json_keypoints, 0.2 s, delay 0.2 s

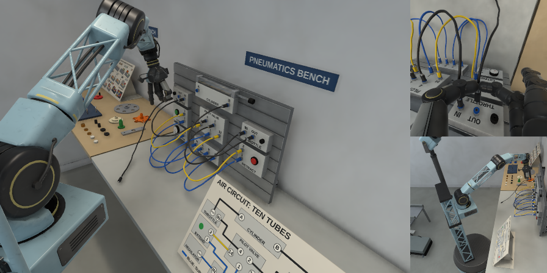R 911 81 282, -2 -32 -95, 55 79 -28, 0, tips 0 -12 159, 30 99 175, 0 9 161, -30 95 176. Base. Camera -202 -471 769, 84 25 -49, 31 -95 5
{"arm": {"points": [912.7, 120.1, 395.6, 905.1, 73.6, 284.8, 916.0, 89.4, 279.2], "thumb": [0.0, -12.3, 159.1], "index": [30.3, 99.0, 175.0], "middle": [0.0, 8.8, 160.8], "ring": [-30.3, 94.6, 176.2]}, "base": [0.0, 0.0, 0.000]}

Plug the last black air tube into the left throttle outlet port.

{"arm": {"points": [913.4, 119.5, 393.4, 906.5, 72.5, 282.8, 917.4, 88.3, 277.2], "thumb": [0.0, 5.6, 146.0], "index": [30.3, 98.9, 175.1], "middle": [0.0, -18.2, 140.7], "ring": [-30.3, 95.0, 176.5]}}
